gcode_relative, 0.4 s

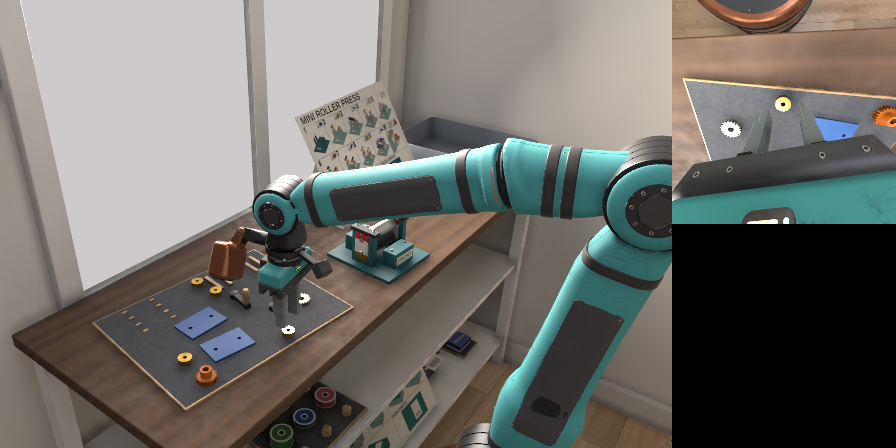R 463 -11 61, 0 0 -100, 5 100 0, 36. Camera 32 795 740, 34 -81 -47, -92 -39 2

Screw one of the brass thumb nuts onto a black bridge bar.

G91 G1 X0.1 Y-0.7 Z-6.8
